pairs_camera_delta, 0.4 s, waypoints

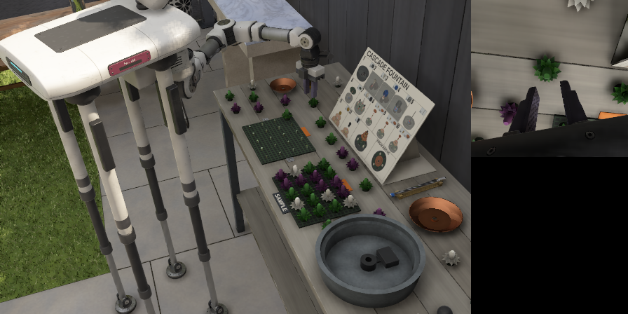R 288 -249 2059, 9 80 59, 58 44 -69, 30. Base. Camera 1959, -10 -79 -60

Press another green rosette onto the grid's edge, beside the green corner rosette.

position x=+15 y=+15 z=+22 rotation rx=+0.4 ry=+0.9 rz=-0.1
